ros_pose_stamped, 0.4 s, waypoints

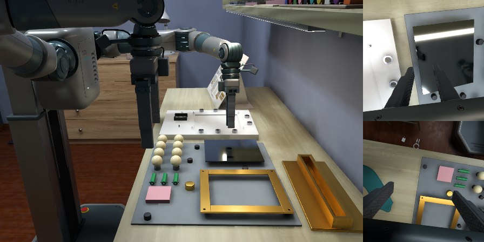R 435 -550 253, 0 0 -100, 0 100 0, 128. L 667 -116 91, 0 -21 -98, 0 -98 21, 42. Base. Camera 529 -1175 512, -4 93 -36, 100 3 -3
right_pose: {position: {x: 0.4354, y: -0.5497, z: 0.2534}, orientation: {x: 0.000, y: -1.000, z: -0.002, w: 0.000}}
right_gripper: {position: 0.1280}
left_pose: {position: {x: 0.6669, y: -0.1160, z: 0.0909}, orientation: {x: 0.995, y: -0.001, z: -0.002, w: 0.104}}
left_gripper: {position: 0.0417}
base: {forward: 0.0000, left: 0.0000, turn_left: 0.000}

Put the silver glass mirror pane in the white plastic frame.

right_pose: {position: {x: 0.4348, y: -0.5495, z: 0.2543}, orientation: {x: 0.000, y: -1.000, z: 0.000, w: 0.000}}
left_pose: {position: {x: 0.6663, y: -0.1154, z: 0.0916}, orientation: {x: 0.994, y: 0.000, z: -0.001, w: 0.105}}
base: {forward: 0.0021, left: 0.0014, turn_left: -0.013}
